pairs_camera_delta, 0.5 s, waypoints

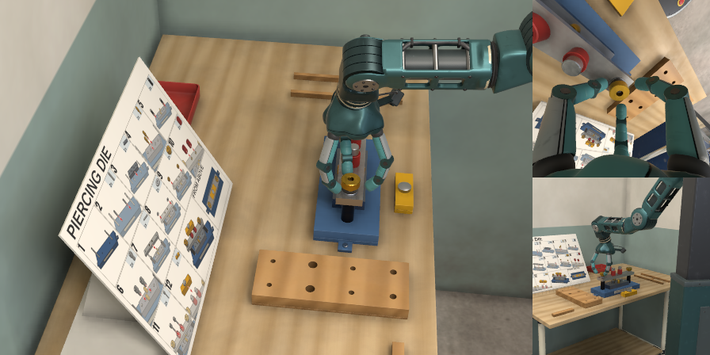R 140 1 1419, 2 86 51, 11 50 -86, 47, tips 0 -32 153, 28 16 153, -28 16 153. Base. Camera 1849, 0 -76 -66

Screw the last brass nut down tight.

position x=-1 y=+1 z=+4 rotation rx=+0.8 ry=-38.4 rz=-32.6 grip=-20 thumb thumb_x=+0 thumb_y=+11 thumb_z=-2 index index_x=-11 index_y=-6 index_z=-3 middle middle_x=+11 middle_y=-7 middle_z=-3 | base forward=+0 left=+0 turn_left=+0.0
